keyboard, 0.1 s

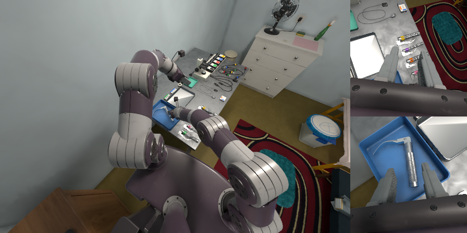R -21 711 483, -31 74 60, 89 0 46, 46. L 67 466 532, 66 72 23, 38 -5 -92, 36. Camera 865, 0 85 52, 100 0 0

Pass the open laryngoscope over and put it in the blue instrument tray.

-
